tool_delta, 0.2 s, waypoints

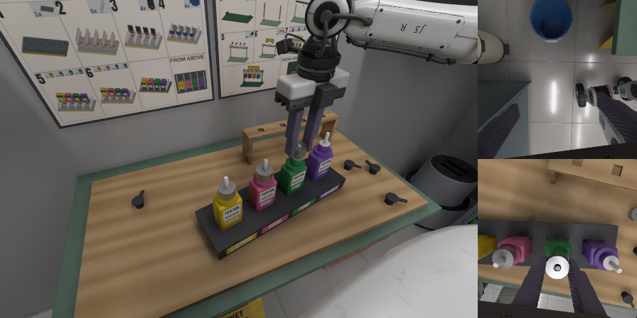R 135 315 391, 0 100 -1, 90 0 43, 35. L -400 408 -122, 0 100 0, 85 0 53, 128. Base. Head -32 42. Camera 507, 0 67 75, 100 0 0

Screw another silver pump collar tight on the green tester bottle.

R500500505500500500486 B500500500
